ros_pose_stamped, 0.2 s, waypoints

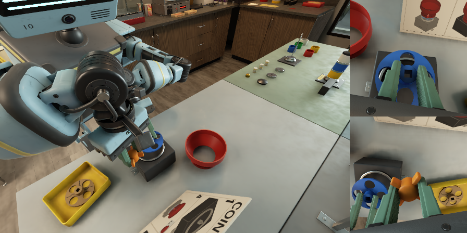R 555 -192 216, 0 0 -100, 2 -100 0, 27. L 499 -81 134, 69 -29 -66, -40 -92 -1, 24. Base. Camera 767 -310 550, -41 59 -69, 84 54 -3
right_pose: {position: {x: 0.5551, y: -0.1919, z: 0.2164}, orientation: {x: -1.000, y: -0.012, z: 0.000, w: 0.002}}
right_gripper: {position: 0.0266}
left_pose: {position: {x: 0.4995, y: -0.0812, z: 0.1343}, orientation: {x: 0.891, y: -0.189, z: 0.405, w: 0.079}}
left_gripper: {position: 0.0239}
base: {forward: 0.0000, left: 0.0000, turn_left: 0.000}

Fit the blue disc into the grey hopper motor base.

right_pose: {position: {x: 0.5551, y: -0.1915, z: 0.2166}, orientation: {x: -1.000, y: -0.012, z: -0.001, w: 0.002}}
right_gripper: {position: 0.0000}
left_pose: {position: {x: 0.4970, y: -0.0856, z: 0.1323}, orientation: {x: 0.891, y: -0.190, z: 0.405, w: 0.080}}
left_gripper: {position: 0.0000}
base: {forward: 0.0000, left: 0.0001, turn_left: 0.000}
